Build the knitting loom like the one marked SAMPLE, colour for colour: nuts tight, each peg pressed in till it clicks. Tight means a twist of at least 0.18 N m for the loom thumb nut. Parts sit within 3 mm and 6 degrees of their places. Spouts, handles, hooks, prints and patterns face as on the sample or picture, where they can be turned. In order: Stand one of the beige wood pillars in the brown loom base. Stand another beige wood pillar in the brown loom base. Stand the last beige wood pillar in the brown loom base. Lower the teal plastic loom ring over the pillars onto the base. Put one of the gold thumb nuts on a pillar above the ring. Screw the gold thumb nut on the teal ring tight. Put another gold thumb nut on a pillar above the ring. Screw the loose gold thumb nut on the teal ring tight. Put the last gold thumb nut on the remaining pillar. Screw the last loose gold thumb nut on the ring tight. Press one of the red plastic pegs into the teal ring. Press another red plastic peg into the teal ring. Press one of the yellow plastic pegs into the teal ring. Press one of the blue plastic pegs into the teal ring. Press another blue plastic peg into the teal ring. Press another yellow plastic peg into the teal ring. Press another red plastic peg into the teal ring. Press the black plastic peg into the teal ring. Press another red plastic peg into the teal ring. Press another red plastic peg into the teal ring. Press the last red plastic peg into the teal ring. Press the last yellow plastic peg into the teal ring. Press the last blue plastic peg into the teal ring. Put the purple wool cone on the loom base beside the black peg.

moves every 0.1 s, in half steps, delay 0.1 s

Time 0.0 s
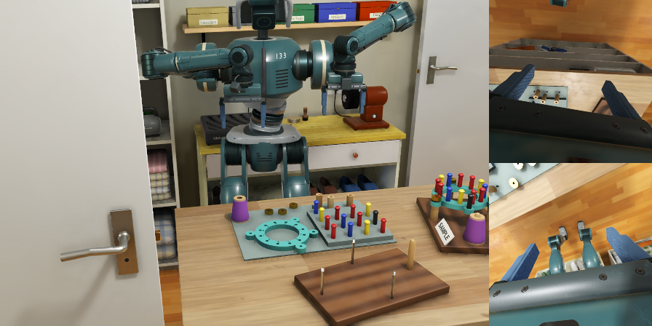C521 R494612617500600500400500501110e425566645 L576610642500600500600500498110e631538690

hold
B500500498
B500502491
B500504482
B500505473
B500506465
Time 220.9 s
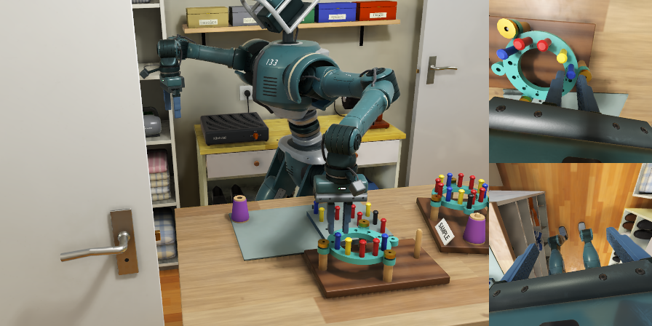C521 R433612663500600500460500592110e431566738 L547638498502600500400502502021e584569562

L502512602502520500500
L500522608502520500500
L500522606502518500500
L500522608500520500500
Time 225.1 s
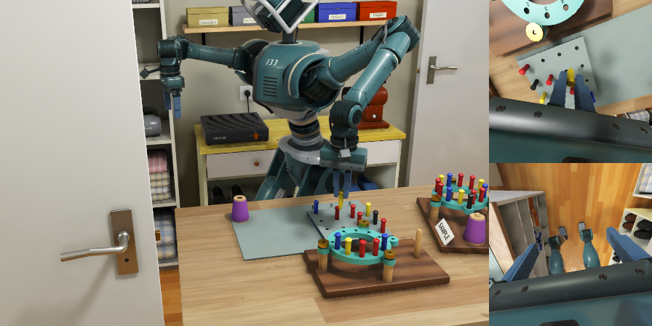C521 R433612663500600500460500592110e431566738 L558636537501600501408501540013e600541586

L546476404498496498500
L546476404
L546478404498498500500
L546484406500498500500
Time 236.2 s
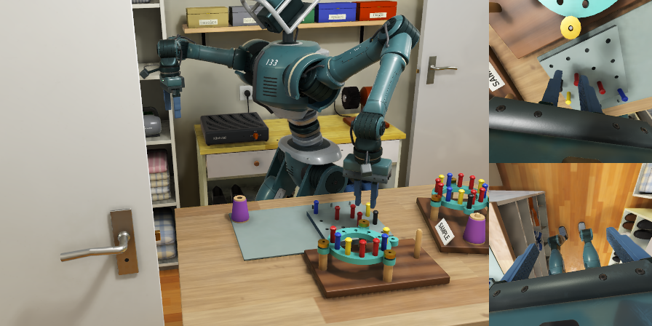C521 R433612663500600500460500592110e431566737 L575643541506599509413501549027e599541585

L552522568506502496500
L534526544e512500514
L518528522
L506520508
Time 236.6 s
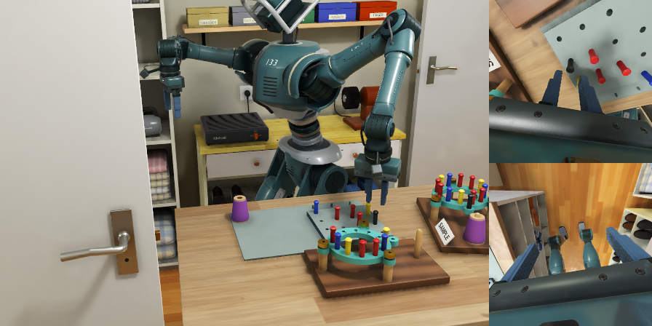C521 R433612663500600500460500592110e431566738 L584648553508599512413501550027e602537592

hold
hold
hold
L500500500502500500500
L500502500
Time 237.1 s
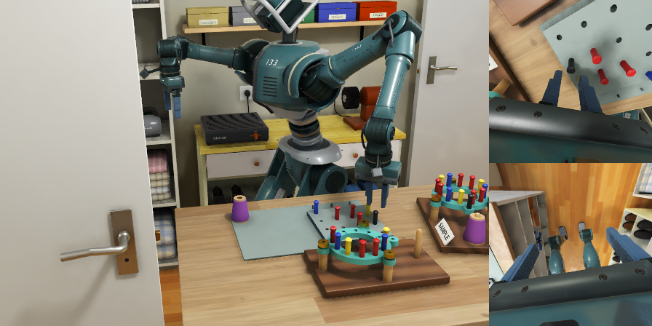C521 R433612663500600500460500592110e431566738 L584650553508599512413501550027e602538591

L500516498
L500532498
L500540500
L500536500
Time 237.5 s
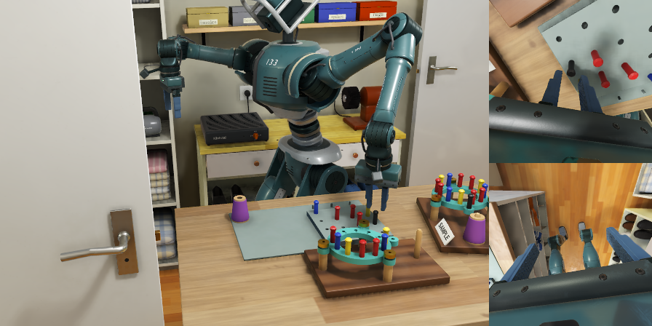C521 R433612663500600500460500592110e431566738 L584653553508599513413501550027e602540589

L500520500
hold
hold
L500500500500500500472
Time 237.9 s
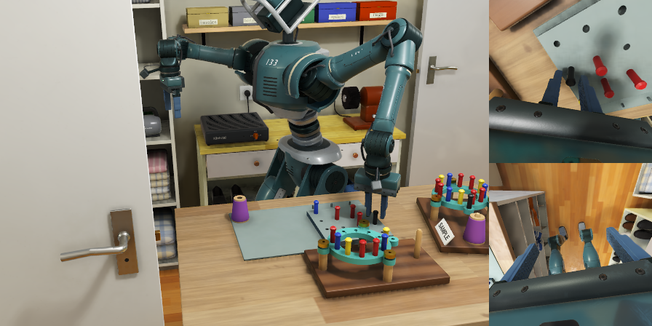C521 R433612663500600500460500592110e431566738 L585658553508599513413501550027e601543586

hold
hold
hold
hold
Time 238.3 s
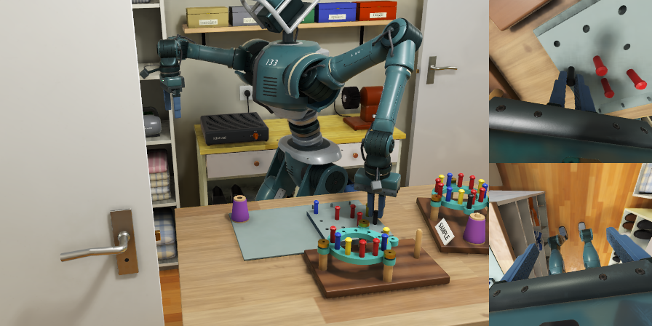C521 R433612663500600500460500592110e431566738 L585658553508599513413501550014e601543586

hold
L500484500
L500466496
L500450478500498500500
L498444456500496500500
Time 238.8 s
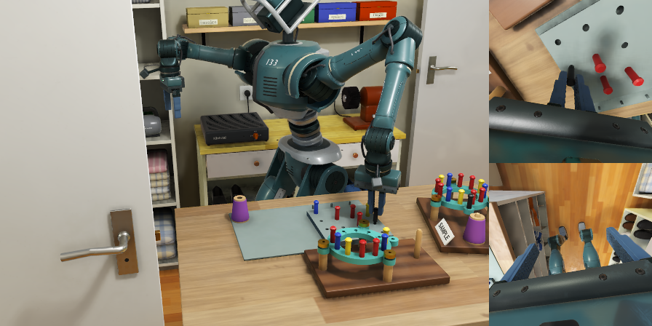C521 R433612663500600500460500592110e431566738 L585655553508599513413501550013e601541588

L496450430500494500500
L496462410500494500500
L496470400500494500500
L496470400500494500500e486540456
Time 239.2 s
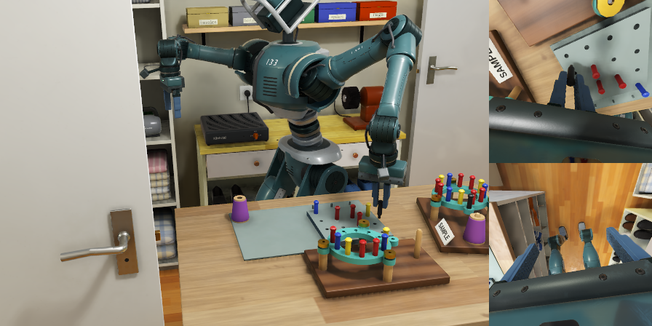C521 R433612663500600500460500592110e431566738 L584644540508599513411501546013e601542586

L496470400500492500500e482544454
L496470402498492500500e476544450
L498474406498494498500e470544450
L498480416498494498500
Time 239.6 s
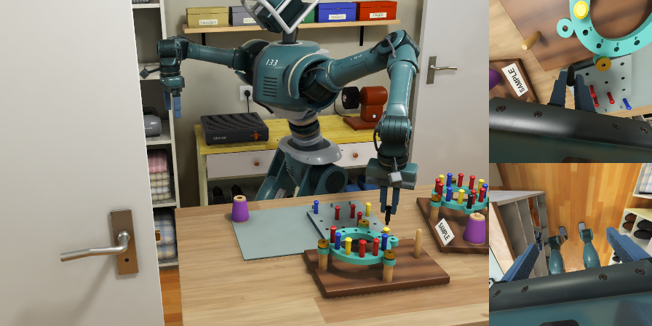C521 R433612663500600500460500592110e431566738 L583638519507599514409501541013e597550577

L498498442
L500514470
L500514490
hold
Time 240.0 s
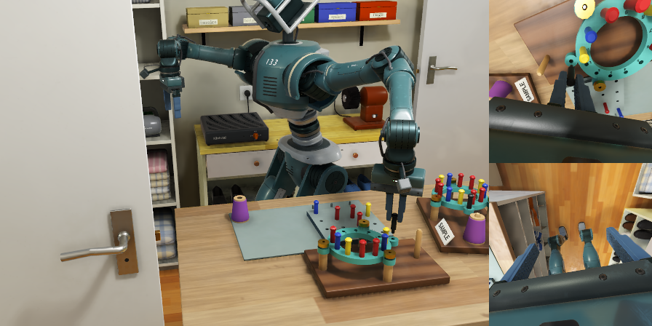C521 R433612663500600500460500592110e431566738 L582638506507599514408502539013e591559569

L500502500
hold
hold
L500504500
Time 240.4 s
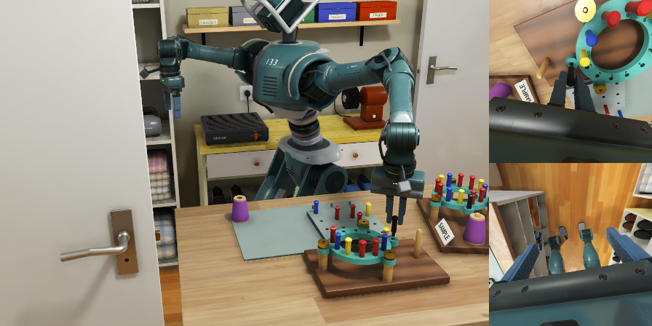C521 R433612663500600500460500592110e431566738 L582638506508599513408502539013e591559569

L500510500
L500516500
L500518500
L500518500
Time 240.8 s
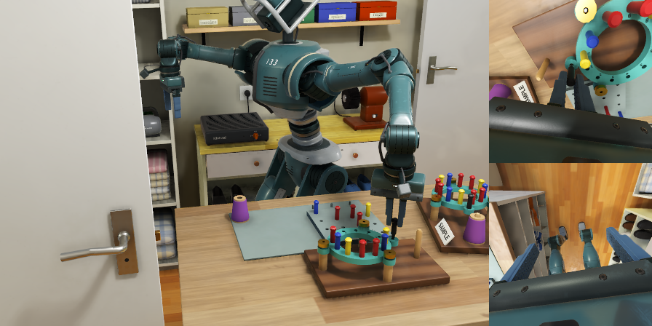C521 R433612663500600500460500592110e431566738 L582640506508599513408502539013e591560568

L500520500
L500522500
L500524500
hold
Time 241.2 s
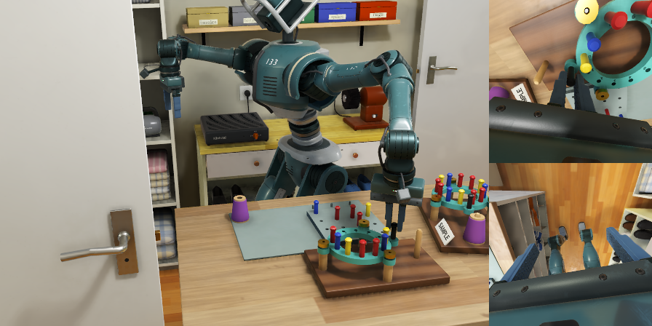C521 R433612663500600500460500592110e431566738 L582643506508599513408502539013e591561568

L500518500
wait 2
L500510500
L500502500502500500510
L500500500502500500508
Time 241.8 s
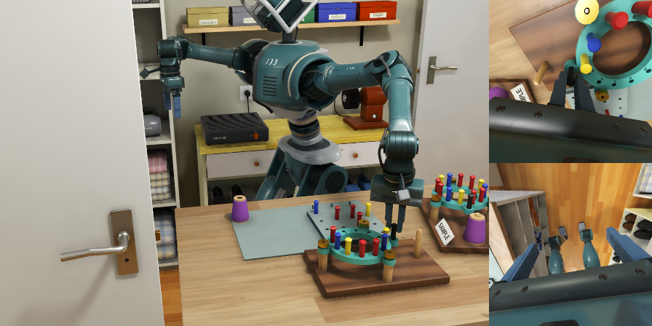C521 R433612663500600500460500592110e431566738 L582643506508599513408502539013e591561568

hold
hold
L500496500
L500484500
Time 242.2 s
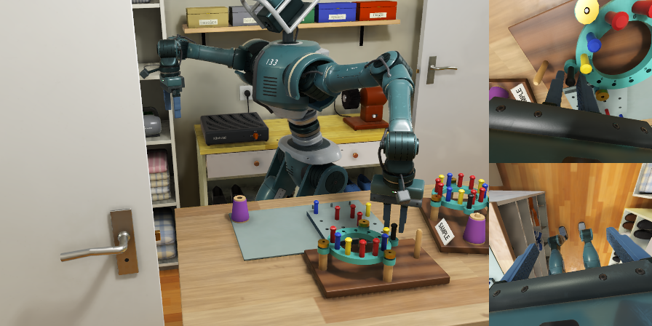C521 R433612663500600500460500592110e431566738 L582643506508599514408502539021e591561568

L500466502500498500506
L498444518498494500500
L492436538496488500500
L486464566492482500500
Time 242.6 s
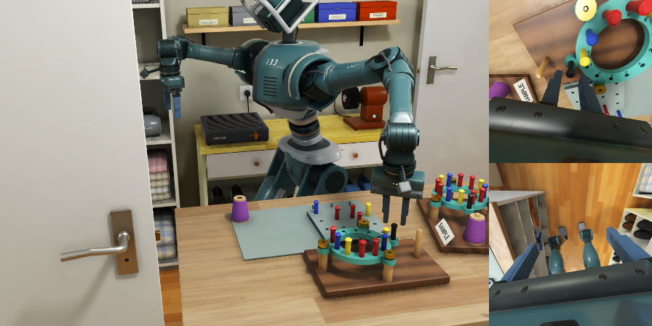C521 R433612663500600500460500592110e431566738 L582637507508599514407502537027e592557570

L480506586492476502500
L480534598492472502500e530450560
L480542598492472502500
L478544600492472502500
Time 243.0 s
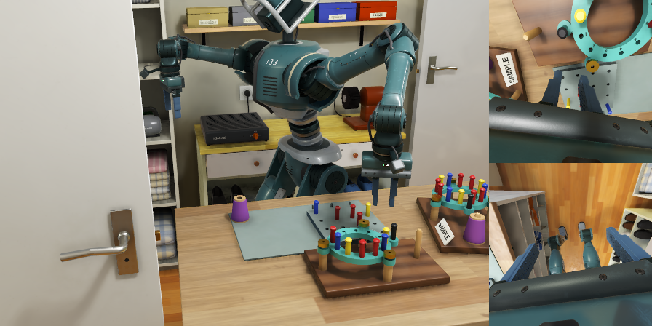C521 R433612663500600500460500592110e431566738 L579635523505600508402503522027e598544582

L478542598494474502500
L480542590494476502500
L482542580494476502500
L488540554496484502500
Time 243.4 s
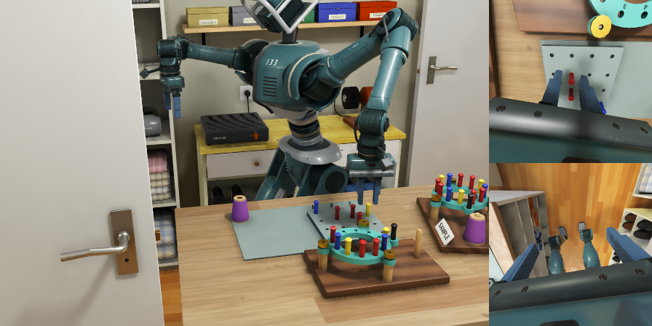C521 R433612663500600500460500592110e431566737 L575644543503600503400503503027e598536589

L494534526498492502500
L498522508
Le504508496
hold
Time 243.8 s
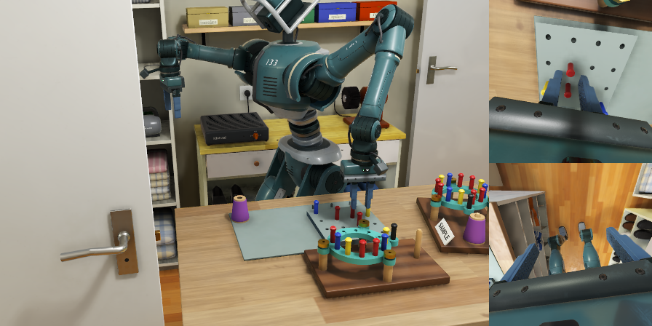C521 R433612663500600500460500592110e431566738 L573651551501600500400501495027e595534588

hold
L500516500
L500530498
L500536500
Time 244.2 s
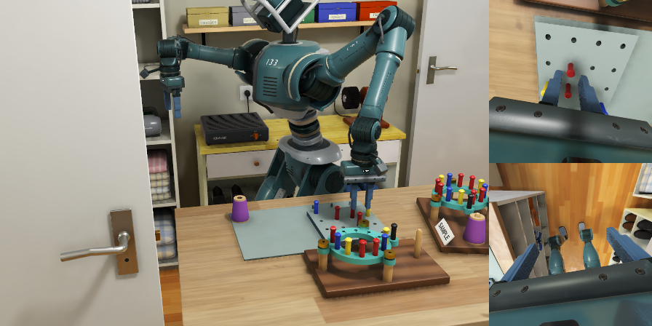C521 R433612663500600500460500592110e431566738 L573652551501600500400501495027e596535588

L500532500
L500520500
hold
hold
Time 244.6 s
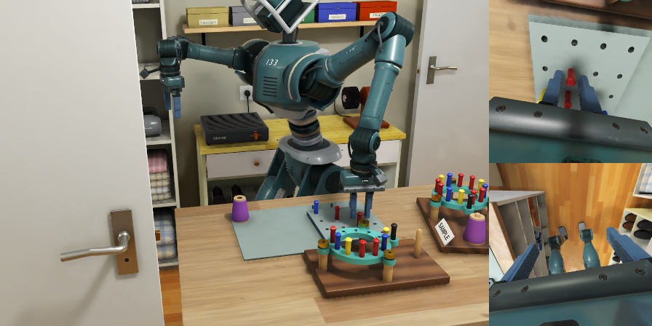C521 R433612663500600500460500592110e431566738 L573658551501600501400501495027e594538583

L500500500500500500472
hold
hold
hold
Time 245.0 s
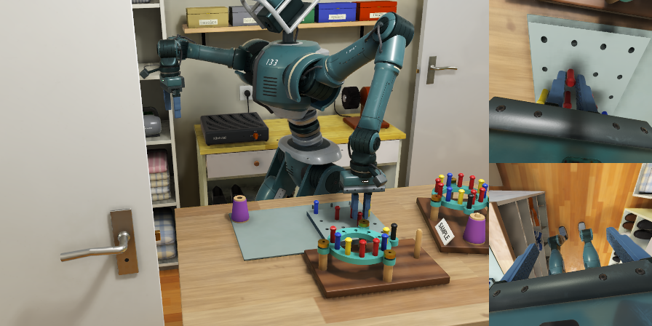C521 R433612663500600500460500592110e431566738 L573658551501600501400501495015e594538583

hold
hold
L500482500
L500462498500498500500
L500436490500494500500
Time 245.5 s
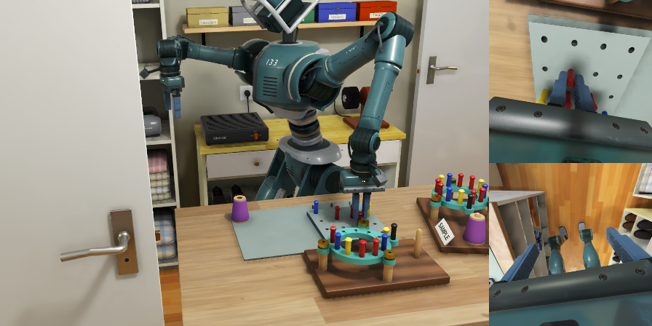C521 R433612663500600500460500592110e431566738 L573657551501600501400501495013e594538584

L500420476500486500500
L502420448500478500500
L504432422500472500500
L506448404502470500500e498520476
